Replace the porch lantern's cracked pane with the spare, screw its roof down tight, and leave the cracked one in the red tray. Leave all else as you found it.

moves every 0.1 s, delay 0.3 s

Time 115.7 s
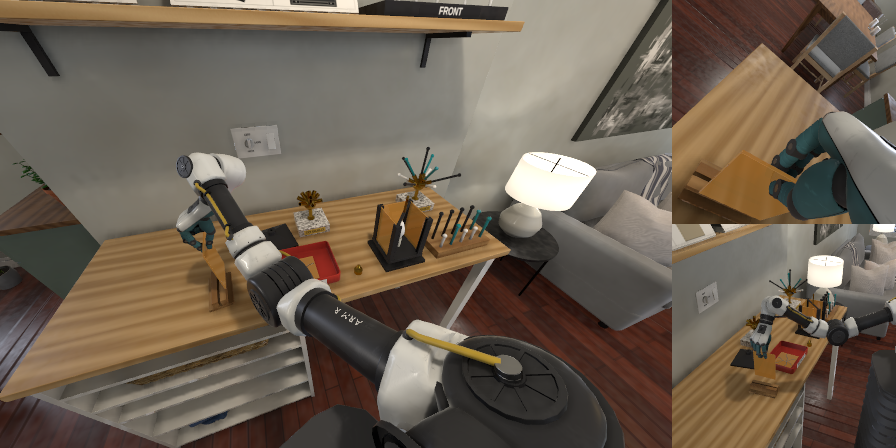C539 R416605357499600501405500469000t515540624i524552626m506553624r490540561l480539556e479586307 E463538

R551475521501518501500
R552474520501519501500
R552474520501519501500r499501499l500501499
R552472519501519501500
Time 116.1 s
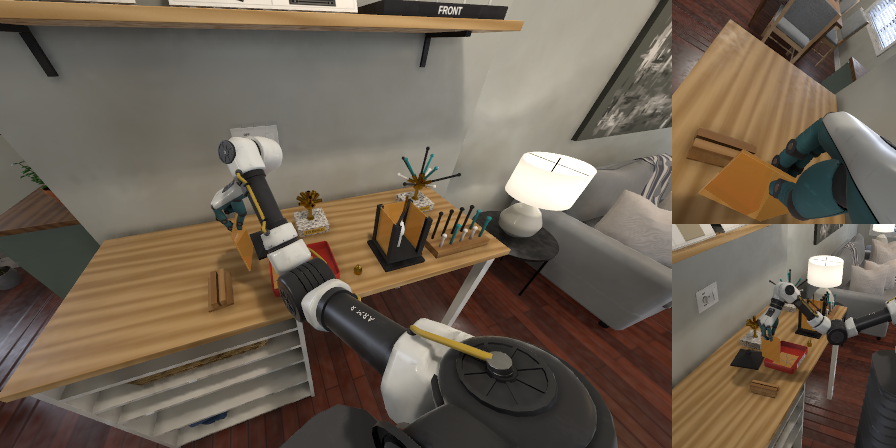C539 R439595368498600504400498495000t515540624i524552626m506553624r491540558l479540553e493593314 E463538

R552472518501519501500
R552472517501518501500r500502499l500501499
R552471516500518501500
R552471515500517501500
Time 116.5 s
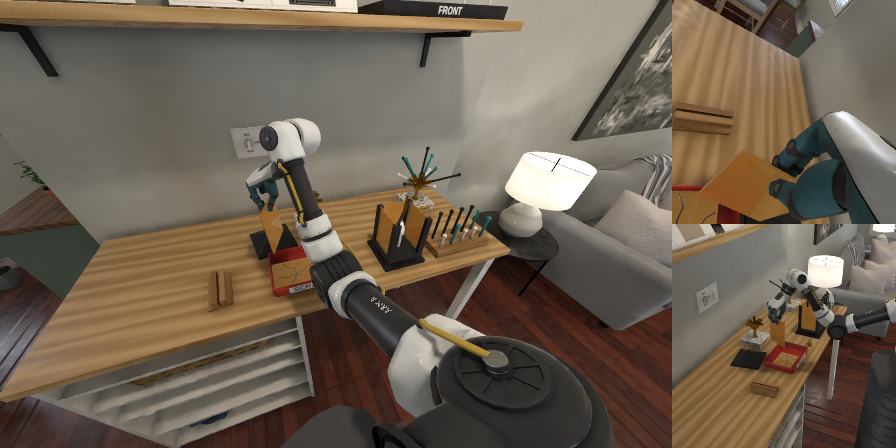C539 R460584377497600506402496522000t515540624i524551626m506553624r490541557l479541552e508593322 E463538

R551471515500515501500
R552471516501514500500
R552471517501513500500
R552472517501512499500
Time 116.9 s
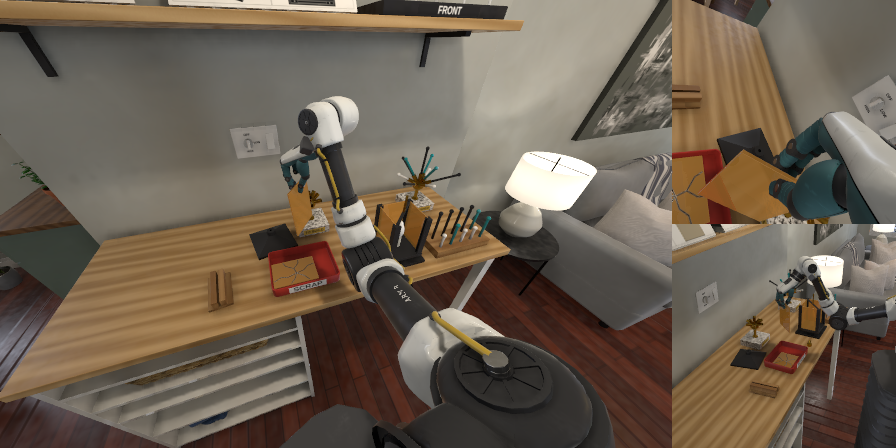C539 R479575383497600507410495542000t515540624i524551626m506553624r490543556l478542551e521590327 E463538

R551473518500511499500
R551473518501511499500
R550475518501510499500
R544478515501508499500
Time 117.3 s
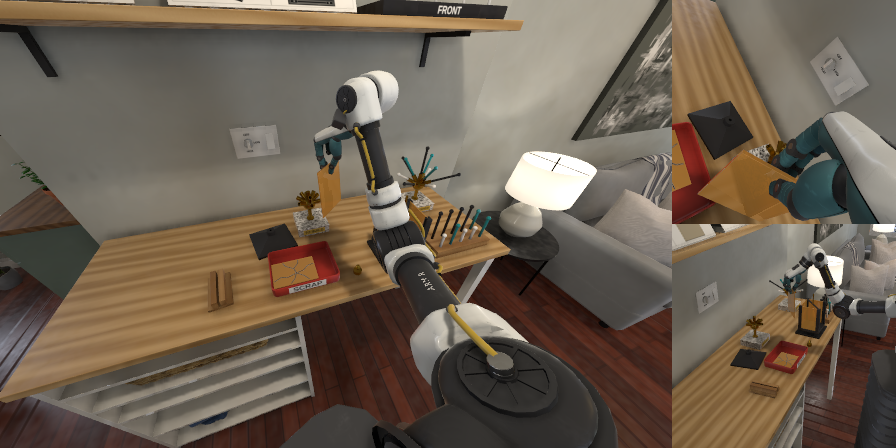C539 R500564390498600508419494558000t515540624i524551626m506553624r490543556l478542551e537582332 E463538

R535483512501506499500
R522488507501504499500
hold
Ri491472484m498478486
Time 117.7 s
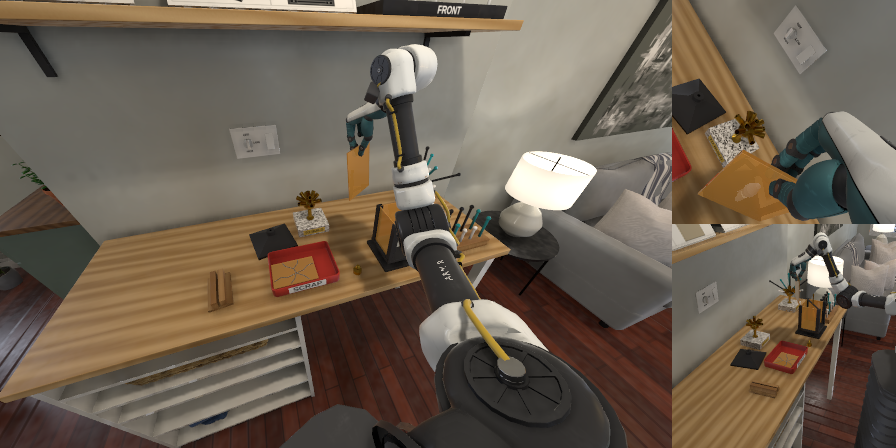C539 R521554398501600508428495569000t515540624i524551626m506553624r490543556l478542551e546570334 E463538

R499498498
hold
B501501499
B504504492
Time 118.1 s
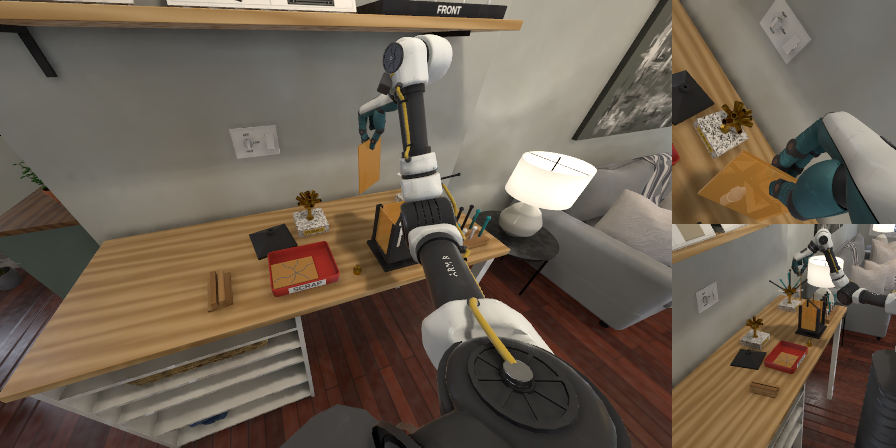C539 R525553400501600509430495571000t515540624i524552626m506553624r490543556l478542551e547569334 E463538

B509510479
B516517463
B523524450
B527528440
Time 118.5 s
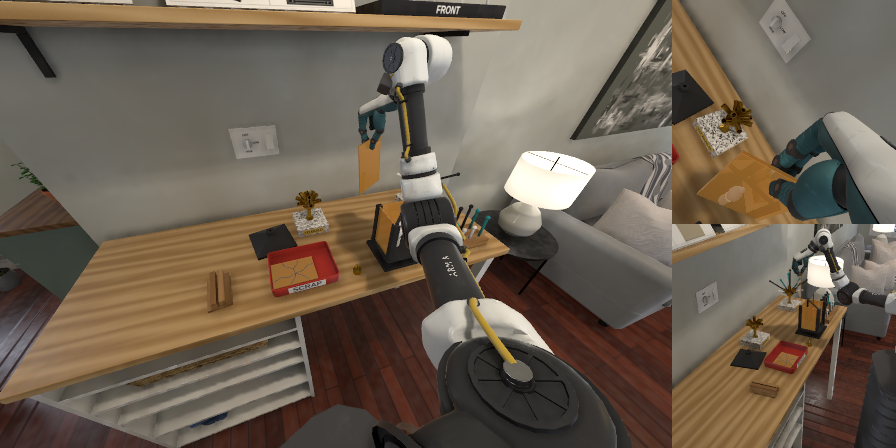C539 R525553400501600509430495571000t515540624i524551626m507553625r490543556l478542551e546569334 E463538

B531531433
B532532430
B532532430
B530530433
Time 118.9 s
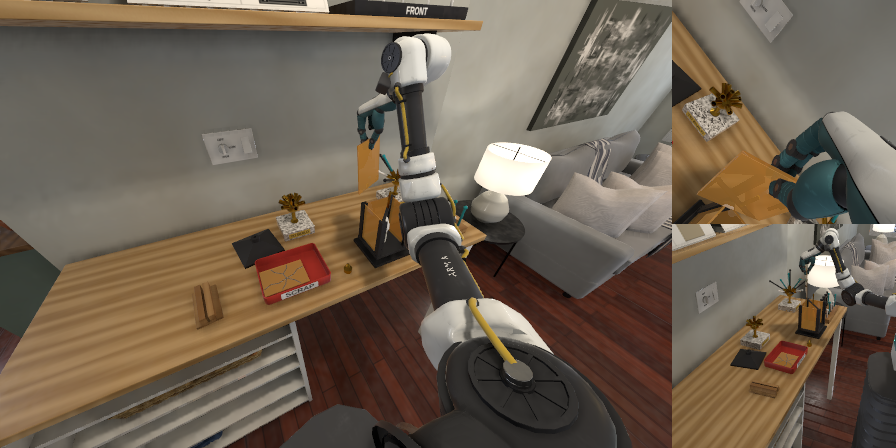C539 R525552400502600509430494571000t515540624i524551626m507553625r490543556l478542551e546569333 E463538

B527527440
B522522451
B516516464
B509509479
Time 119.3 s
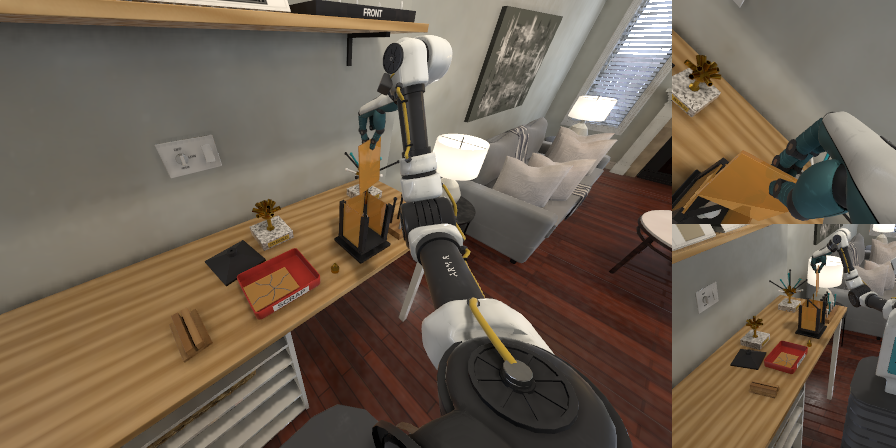C539 R526553400502600509430495571000t515540624i524551626m507553625r490543556l478542551e548569333 E463538

hold
hold
hold
hold
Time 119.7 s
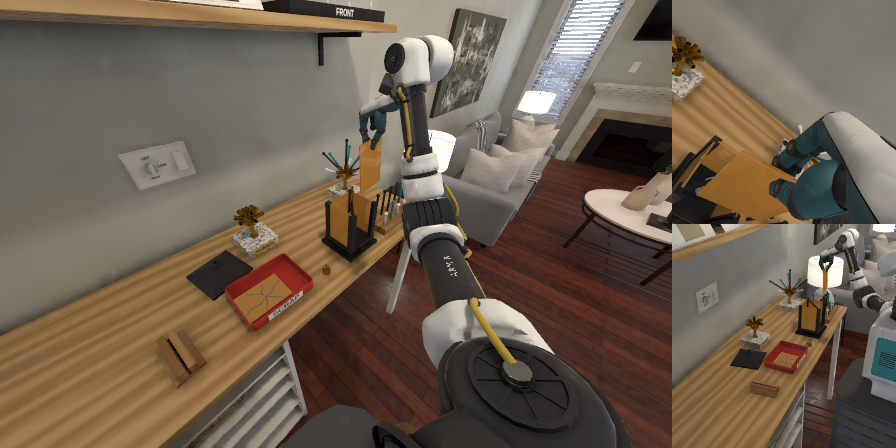C539 R526553400502600509430495571000t515540624i524551626m507553625r490543556l478542551e549569334 E463538

hold
Rt510547467i491471483
hold
hold
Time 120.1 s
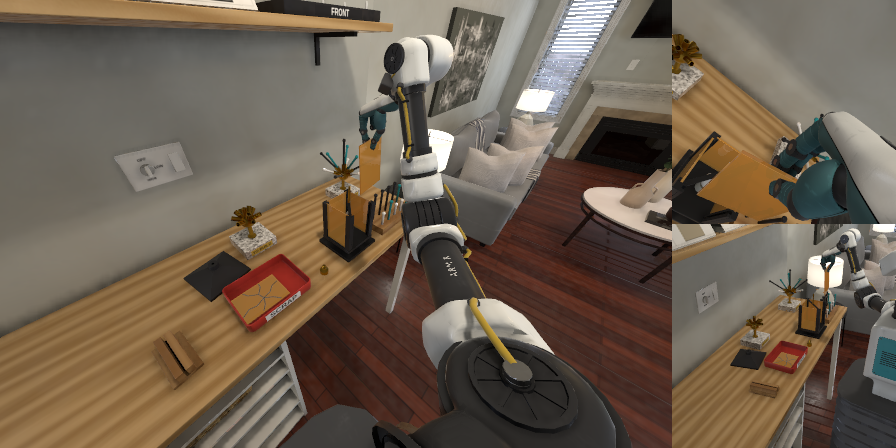C539 R525553400501600509430494571000t515540624i524551626m507553625r490543556l478542551e546569334 E463538

hold
R499509498501502501500
R496521499501503502500
R496531499502504503500
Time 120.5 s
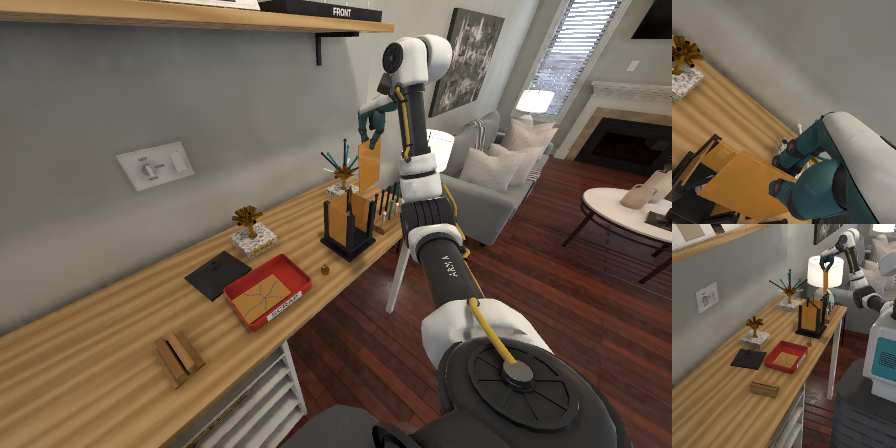C539 R525553400502600509430495571000t515540624i524551626m507553625r490543556l478542551e547569334 E463538

R496534499502504503500
R497530498
R498522498501501501500
R498511498
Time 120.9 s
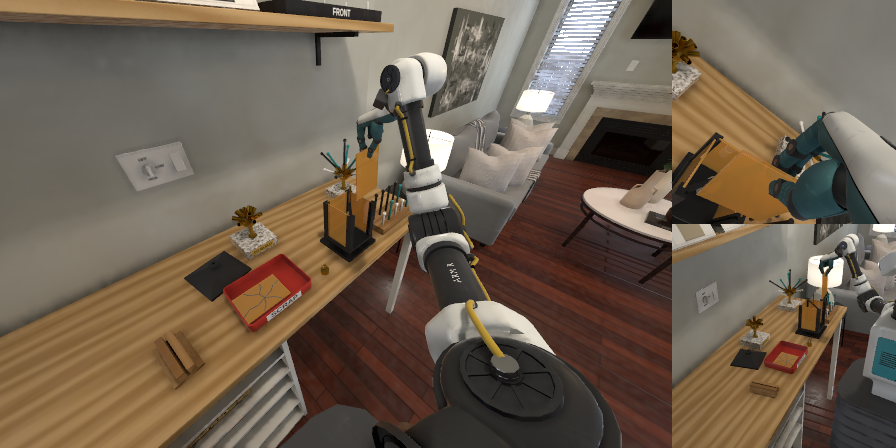C539 R524560401500599510433492574000t515540624i524551626m507553625r490543556l478542551e554576331 E463538

hold
hold
hold
hold
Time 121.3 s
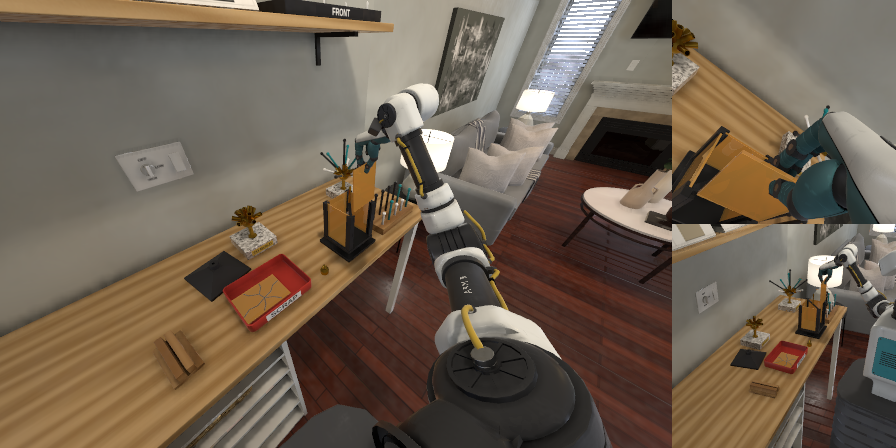C539 R523571400498599512435490575000t515540624i524551626m507553625r490543556l478542551e563581326 E463538

R500501499
R500505500499500501500
R500506499
R500505498
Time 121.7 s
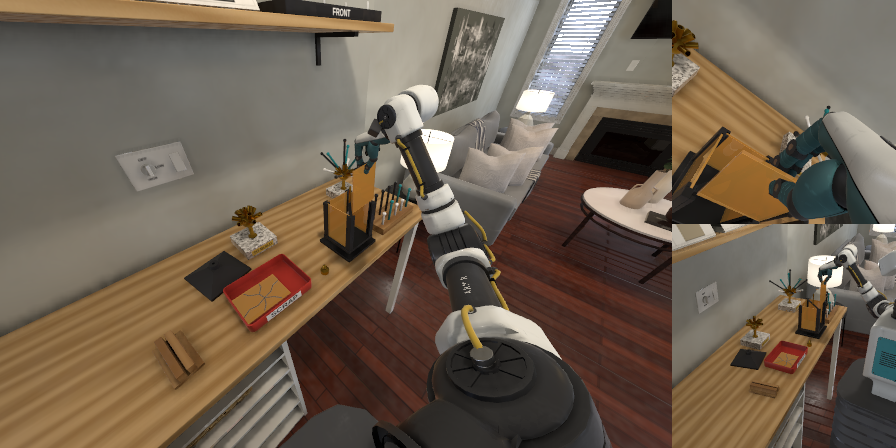C539 R523571401498599512435490575000t515540624i524551626m507553625r490543556l478542551e563581326 E463538

R498503497
R497502497
R499503498499500501500
R502504501497500503500
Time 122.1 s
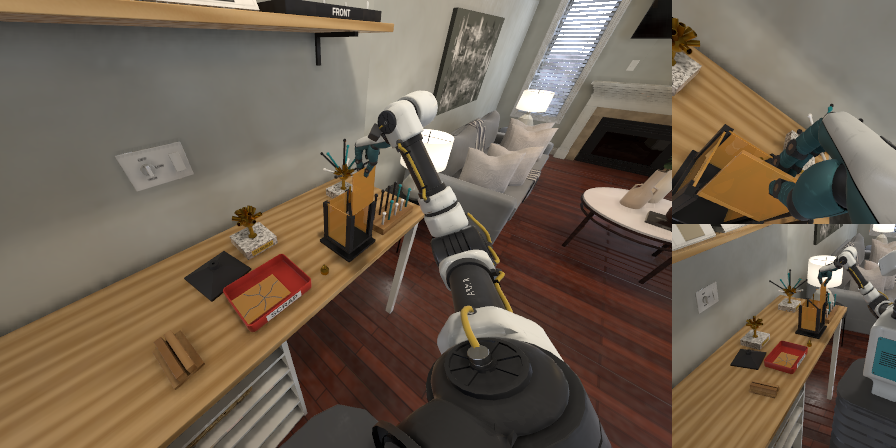C539 R523574401497599511435490575000t515540624i524551626m507553625r490543556l478542551e565582325 E463538

R505505503497500504500
R505504503497500503500
R503502501
R500500500499500501500
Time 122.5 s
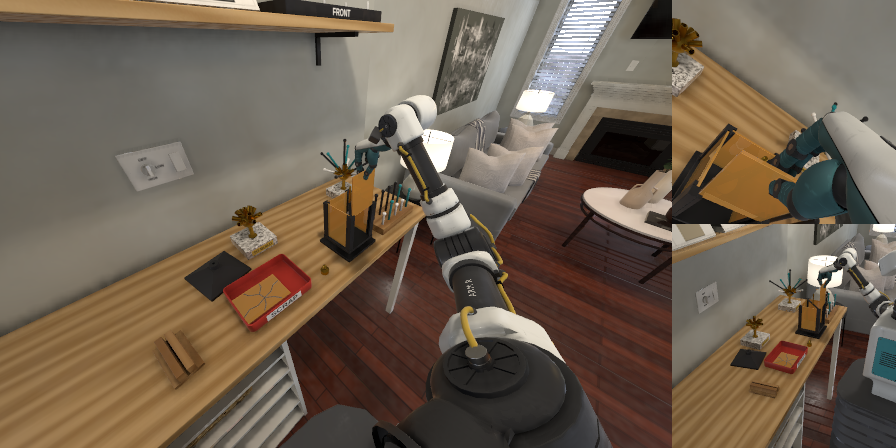C539 R523576401495600508435490575000t515540624i524551626m507553625r490543556l478542551e567582324 E463538

hold
hold
hold
R500510498
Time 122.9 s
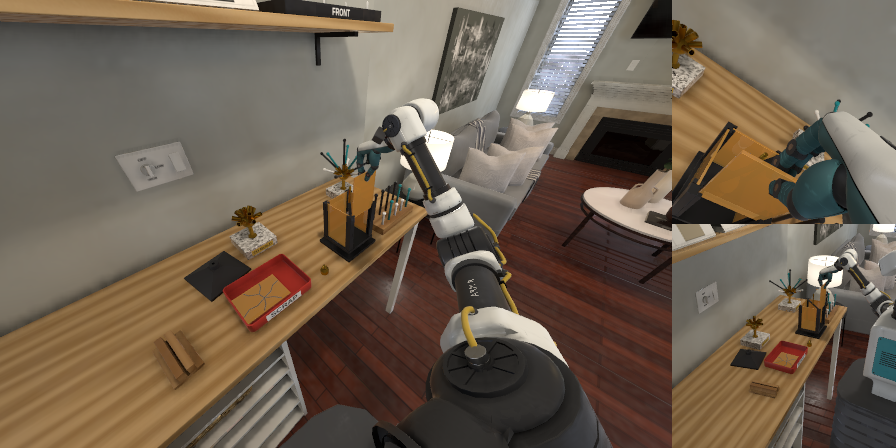C539 R524578402492600506435490576000t515540624i524551626m507553625r490543556l478542551e568582324 E463538

R500524498
R500538498
R500544499
R499547498
R499546498
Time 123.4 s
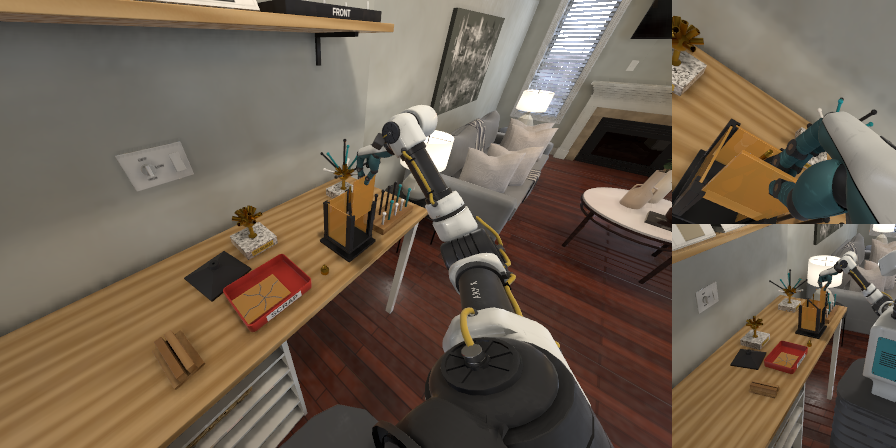C539 R524584402492600506435491576000t515540624i524551626m507553625r490543556l478542551e573584320 E463538

R499538498
R499527499t511547467i491470482
R499517499
R500511499
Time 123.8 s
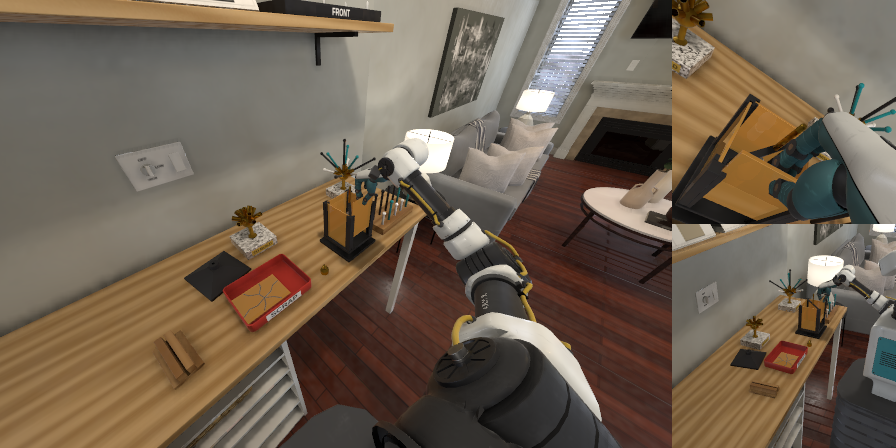C539 R524601402492600506435491576000t515540624i524551626m507553625r490543556l478542551e578587316 E463538

R500505499
hold
R499498498
hold
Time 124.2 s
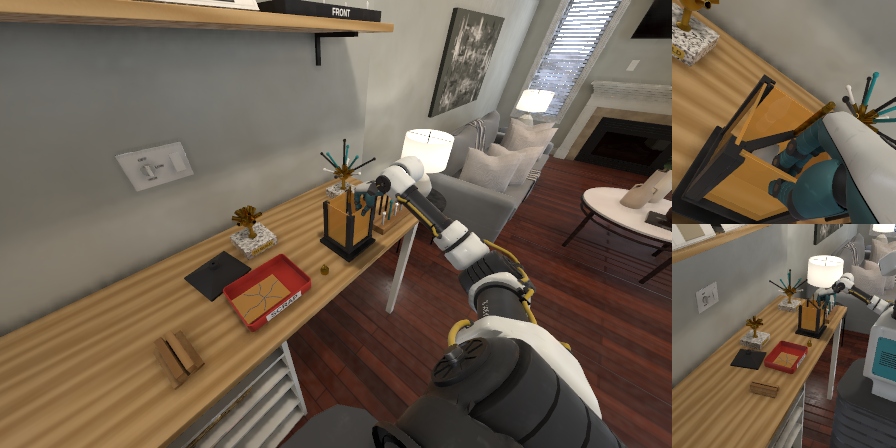C539 R524611402492600506435490576000t516540624i524551626m507553625r490543556l478542551e579590313 E463538

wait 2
Rt508538479i493477488m498483491
R500497499t503514495i498492497m499494497
Rt500499500i500501500m500501500
R499497499t500497500i500503500m500503500
R499496499t500496500i500505500m500505500
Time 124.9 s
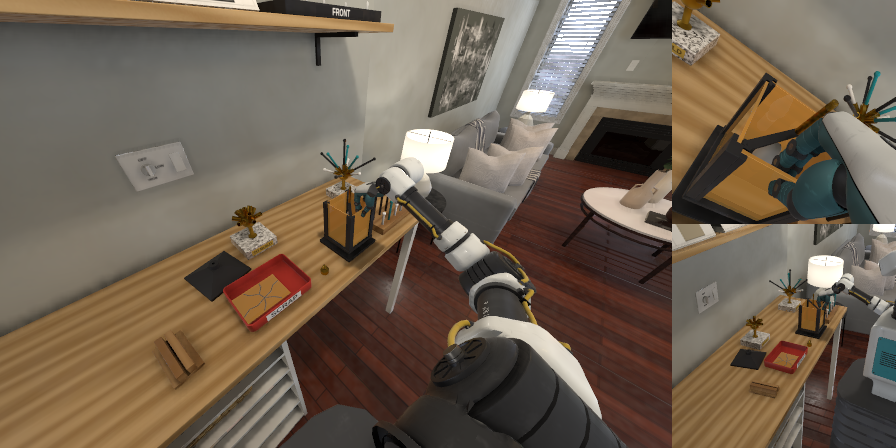C539 R524611402492600506435490576000t516540624i524552626m506553625r490543556l478542551e579590313 E463538

R499494499t500484500i499522500m500517500r500498504l500498504
R499481498t500480500i500521499m500519500r500499504l500499503
R498468497t500485500i499516499r500498507l501498506
R491467492i500505499r500500504l500500503
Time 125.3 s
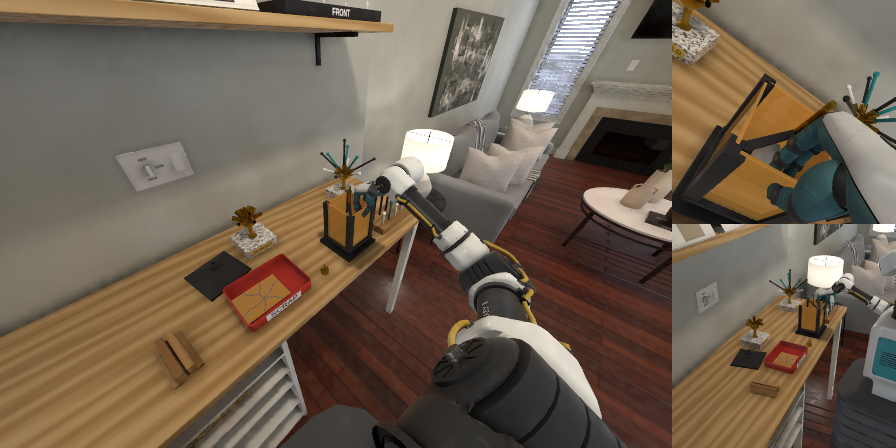C539 R524611402492600506435490576007t515535624i524556626m506558625r490543556l478542551e579590313 E463538

R481475485501499500500t500499500r500500503l500500503
R468485477501498500500r500500502l500500502
R456492472501497499500r500500502
R449498471501497499500
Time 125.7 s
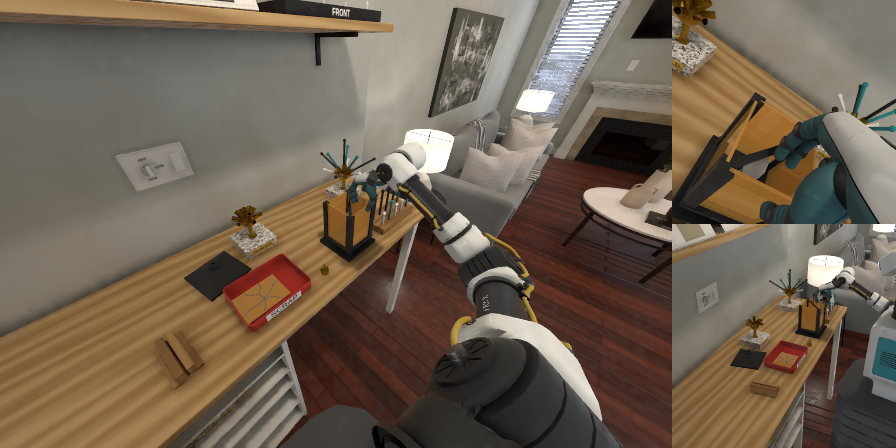C539 R521600399492599507435490576042t515518624i524575625m506574625r490541563l478540557e577587315 E463538

R448500473500497499500r500499501l501500501
R447501476500497499500r500499501
R446502477500497499500r500499501
R445503479499497499500l500499501
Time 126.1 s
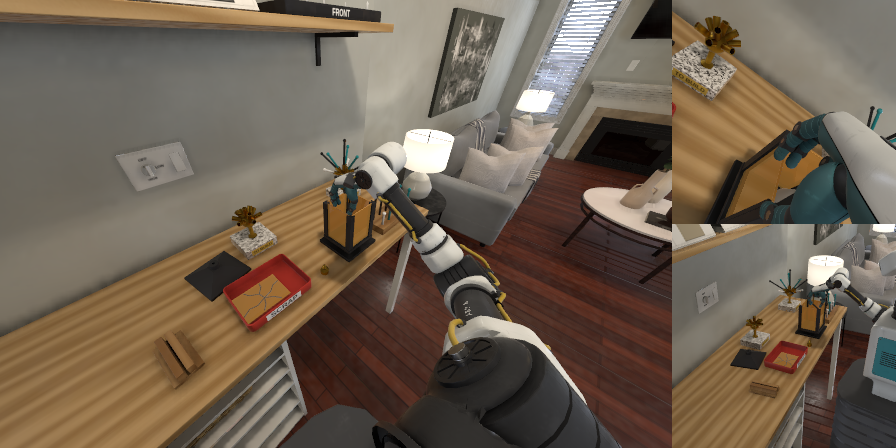C539 R503598389493599508432490573042t515518624i524575625m506575625r490541565l478540559e562600317 E463538

R445503481499497499500
R445503483499497498500
R445504484499497498500
R444505486498497498500
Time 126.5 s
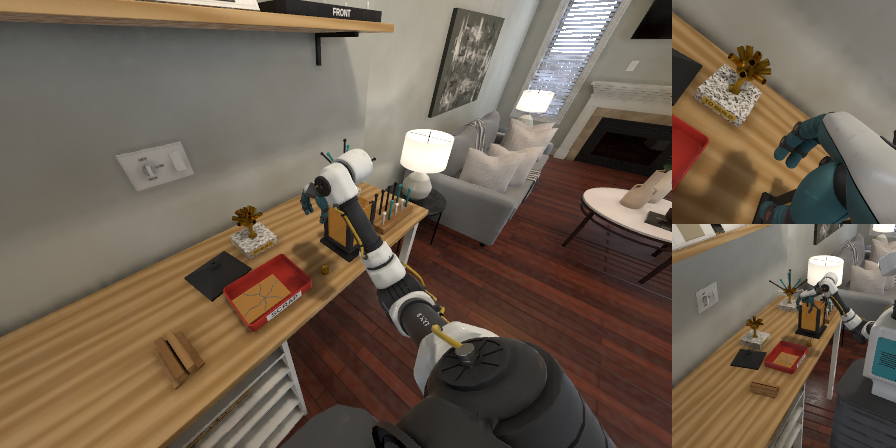C539 R481600381494600506429491570042t515518624i524575625m506575625r490540566l479539560e530610314 E463538

R444506488498497499500
R444508490499497499500
R444509492499497499500
R444511493499497498500
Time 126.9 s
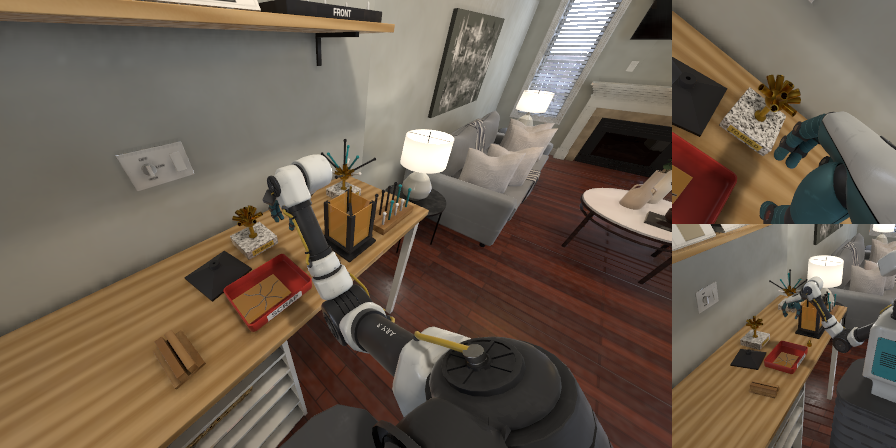C539 R459602376496600503426495567042t515518624i524575625m506575625r490540566l479539560e503609307 E463538

R445513494499497498500
R446517494499497499500
R448520496499497500500
R450525497499497500500
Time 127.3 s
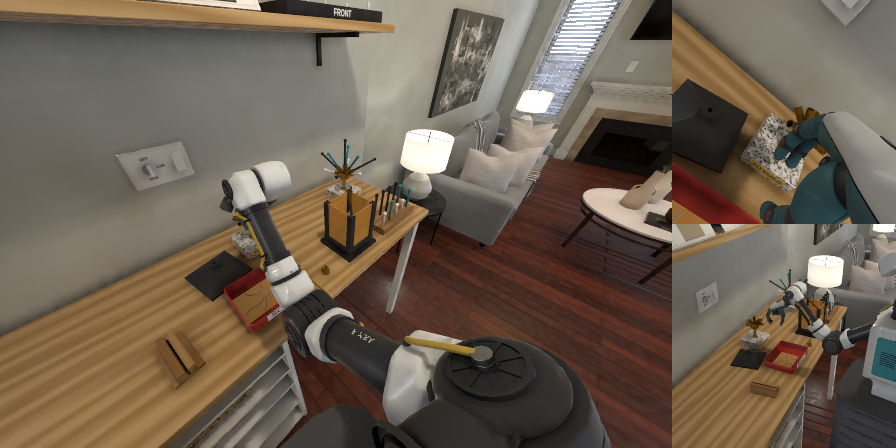C539 R437608374498600501423498564042t515518624i524575625m506575625r490540566l479539560e487603301 E463538

R452528497500496499500
R455531496500496500500
R460531496501497500500
R470527497501498501500
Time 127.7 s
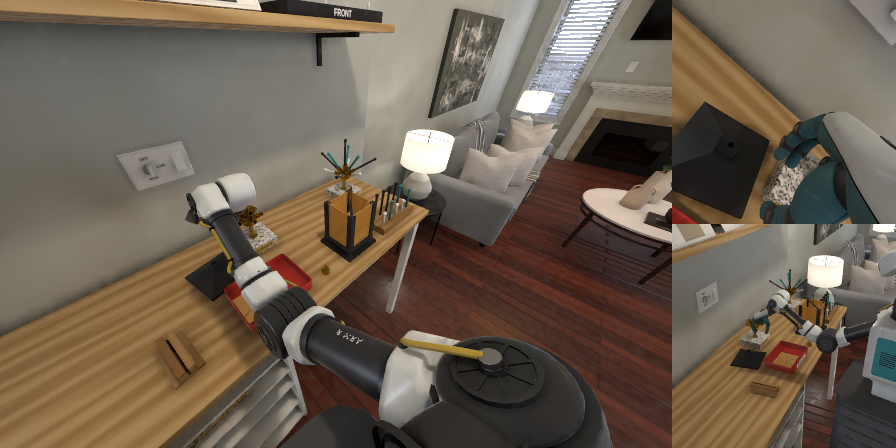C539 R419616373499600499421500561042t515518624i524575625m506575625r490540566l479539560e480598299 E463538

R479520498
R490510499500499501500
hold
hold
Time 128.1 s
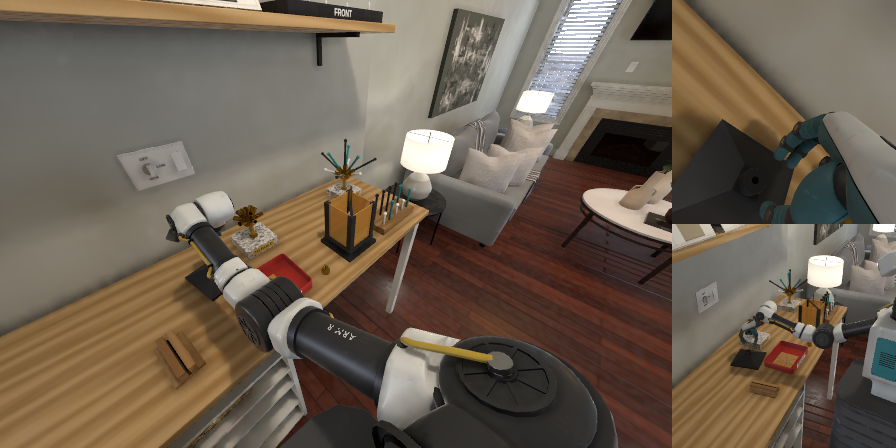C539 R403629372500600499418500557042t515518624i524575625m506575625r490540566l479539560e474589298 E463538

hold
hold
hold
R500507498501500500500
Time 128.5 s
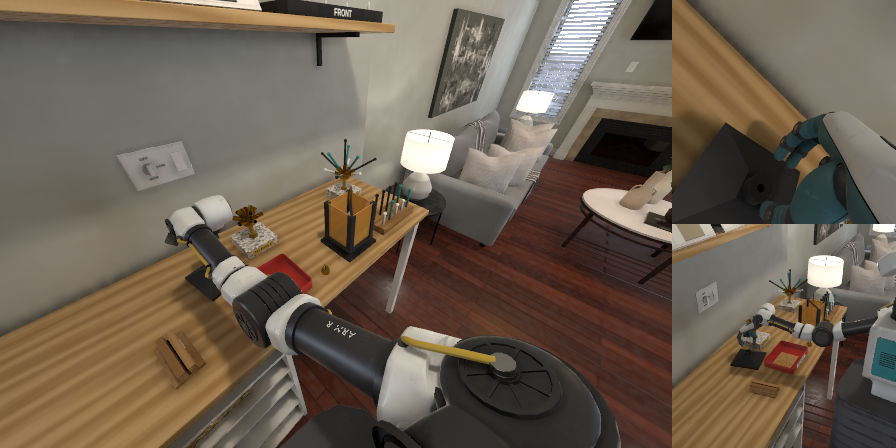C539 R402630372500600499417500556042t515518624i524575625m506575625r490540566l479539560e474588299 E463538

R500516498
R500520497
R500518497
R501515498
R501513498
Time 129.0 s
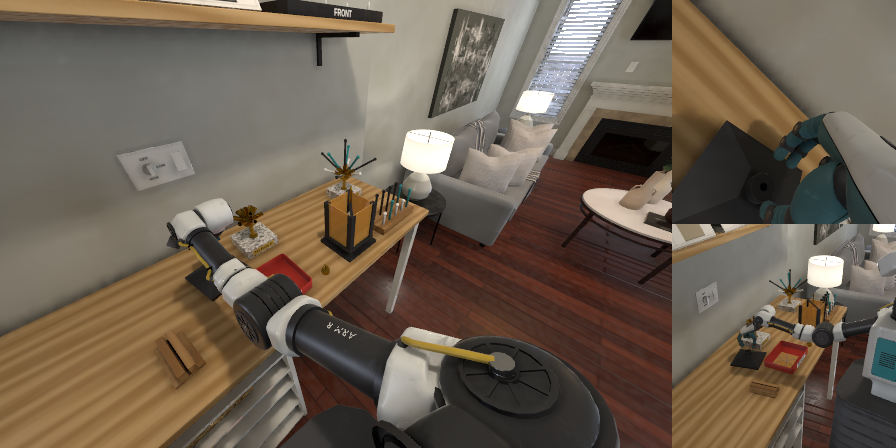C539 R402634372500600500417500556042t515518624i524575625m506575625r490540566l479539560e474589299 E463538

R500507498
R500502498
hold
hold
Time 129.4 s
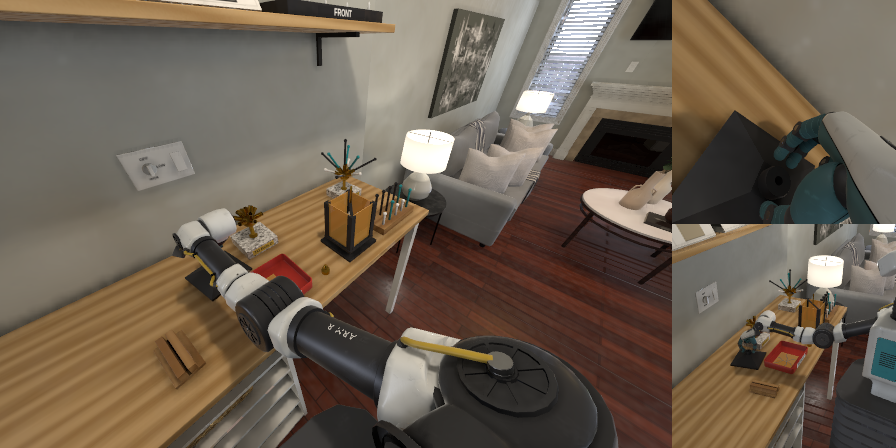C539 R403640372500600500417500556042t515518624i524575625m506575625r490540566l479539560e475590298 E463538

hold
Rt500506500i500494500m500494500
Rt500502500i500499500m500499500
Rt500509498i499497499m500497499r500500499l500501499
Rt500504500i500495500m500495500r500501500l500501500
Ri500496500m500496500
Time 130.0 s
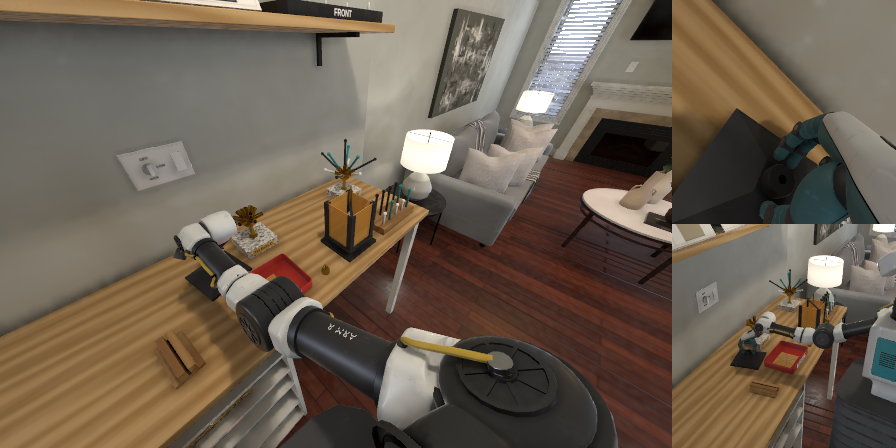C539 R403641372500600500417500556039t515520625i524574625m506574625r490540566l479539560e475590298 E463538

Rt500497501i500497501m500496501r500500501
Rt499500500l500499500
Rt500508498i499497499m500497499r500500499l501500499
Rt501517496i499493498m500493497r500500497l501500497
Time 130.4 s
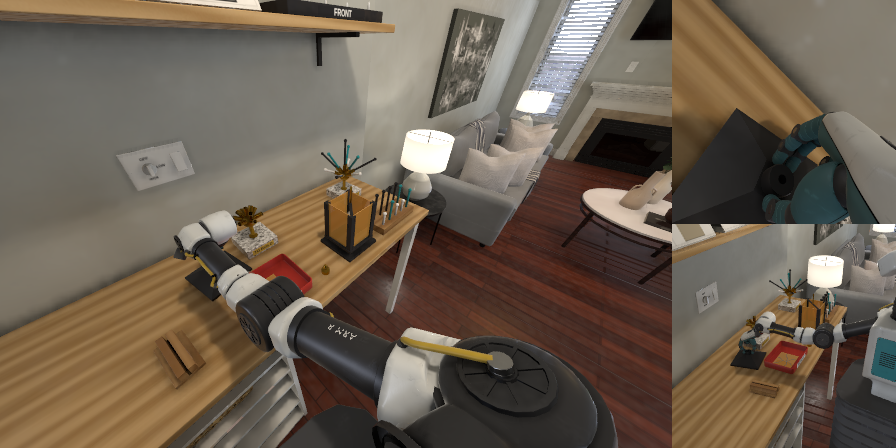C539 R403641372500600500417500556029t515525624i524569625m506569625r490541566l478540560e474590298 E463538

Rt502522494i499491497m499491496
R500497498t502519495i499491498r500500497l501500497
R500490498r500500497
R499481498l500500498
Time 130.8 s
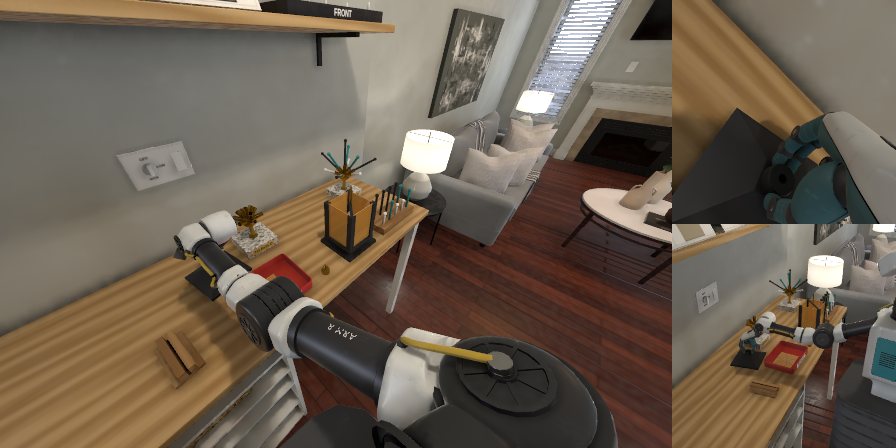C539 R403641372500600500417500556024t515527624i523567625m506566625r490540564l479540557e474590298 E463538

R499471499i499490497m500491497r500500497l500500498
R500464498l500500498
R500455498r500500497l500501498
R500446497
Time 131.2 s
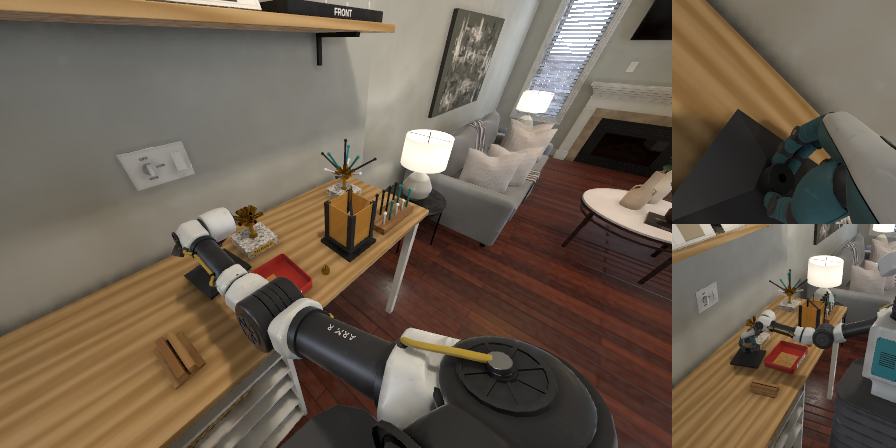C539 R402637371500600500417500556024t515528624i523567625m506566625r491540561l479540555e475590298 E463538

R500440496500501499500
R501438495m500492497r499501498l500501498
R504439494499501498500
R509442495499502498500
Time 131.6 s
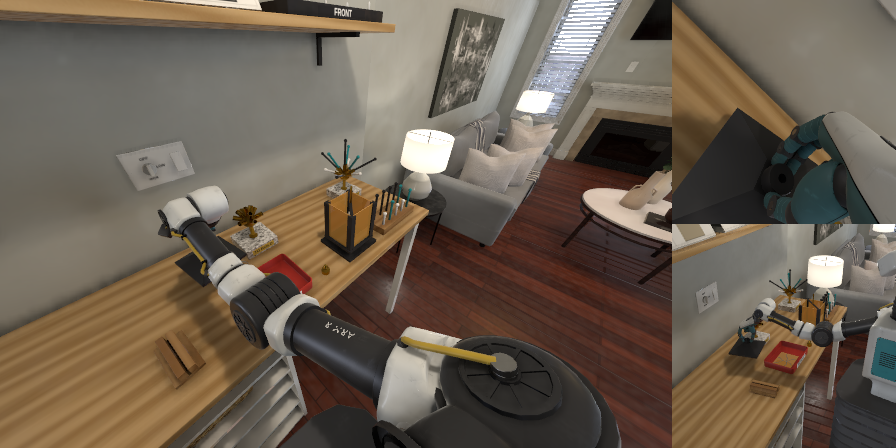C539 R403617371500600500418500557024t515528624i524566625m506566625r491540558l479541553e472585298 E463538

R522452500499503498500t501518494r500502499
R535461508500504498500
R545470516501503499500
R549475522501502500500
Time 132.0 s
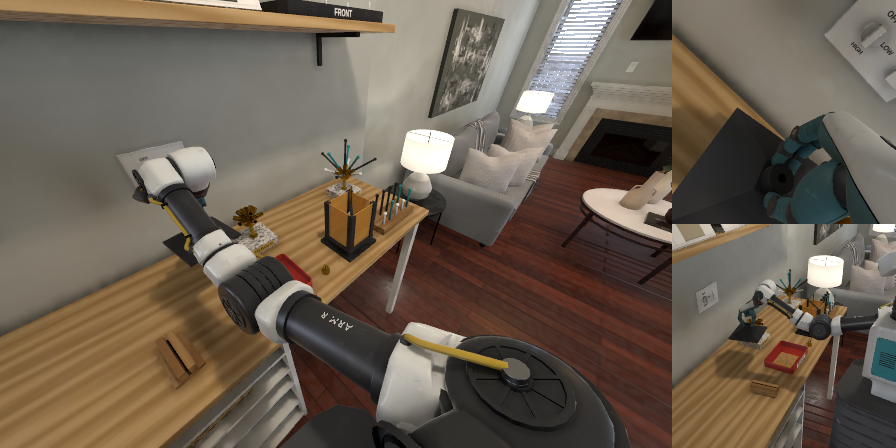C539 R405597370502600499419502559024t515528624i524566625m506566625r490541556l478541551e470579300 E463538

R551479524501502500500
R550480525501502501500
R550480524501502501500
R550480523501502501500
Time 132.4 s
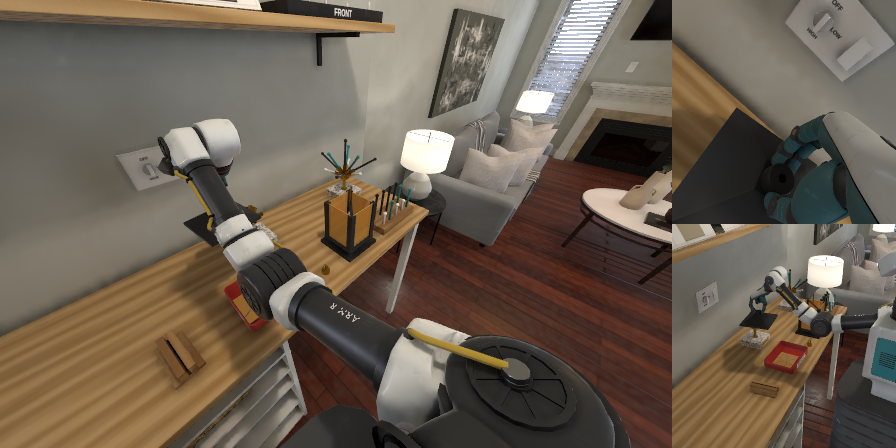C539 R426585378503600500422502562024t515528624i524566625m506566625r490542556l478541551e478580308 E463538

R551481523502502501500
R552482523
R553484523501501501500
R553485522500502501500
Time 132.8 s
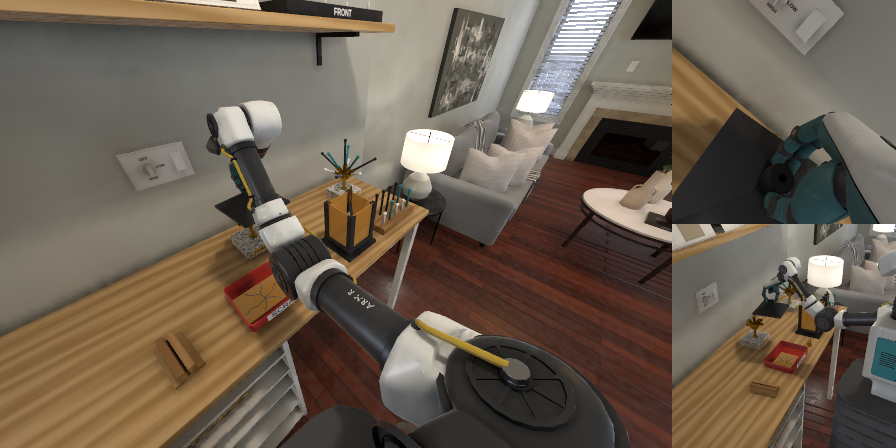C539 R443579387501600502423500564024t515528624i524566625m506566625r490542556l478541551e486580315 E463538

R554487521500502501500
R555488520500502501500
R555491519500502500500
R556494518500502500500
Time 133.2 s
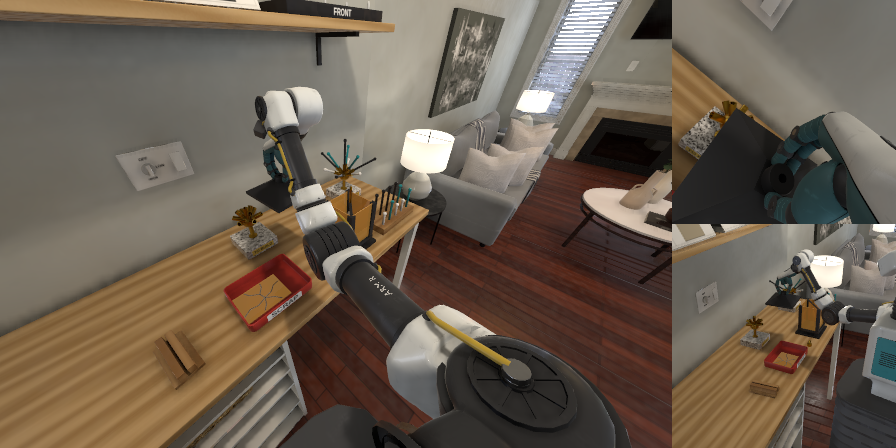C539 R467573398500600502425498566024t515528624i524566625m506566625r490542556l478541551e504578327 E463538

R556498516500502500500
R557500514499503500500
R556502513499503500500
R553504511499503499500
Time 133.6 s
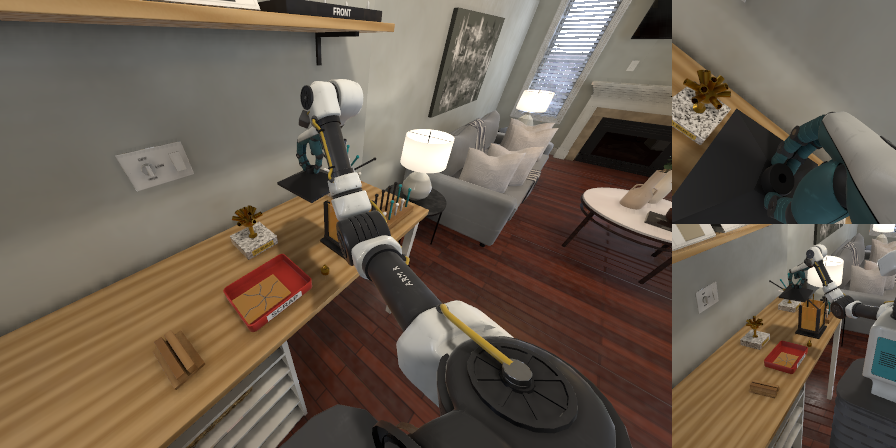C539 R487572405499600502426498568024t515528624i524566625m506566625r490542556l478541551e515576331 E463538

R542504508499502499500
R530502505
R515499501500501500500
R505498499
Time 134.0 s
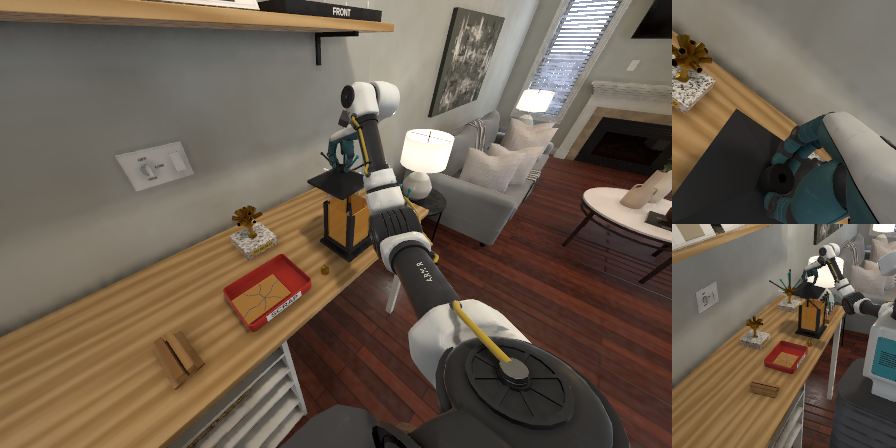C539 R509574411500600500429500571024t515528624i524566625m506566625r490542556l478541551e531575333 E463538

hold
hold
hold
R501507497
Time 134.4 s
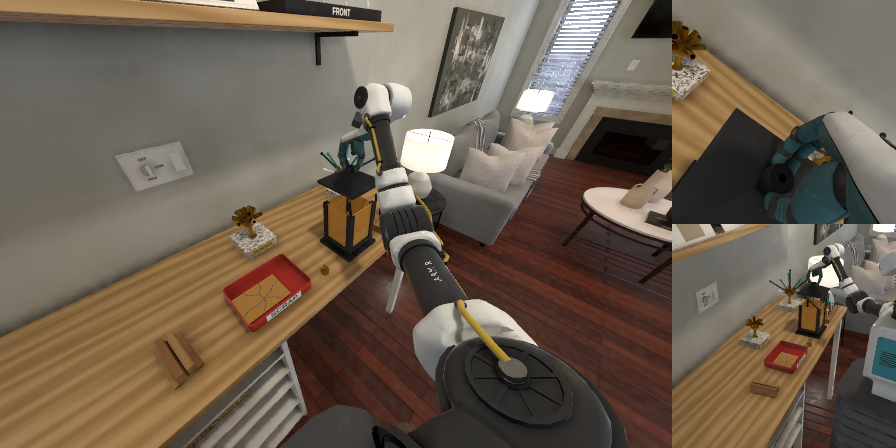C539 R514575412500600500430500571024t515528624i524566625m506566625r490542556l478541551e537575334 E463538

R501516496
R501523496
R500522497
R500522498
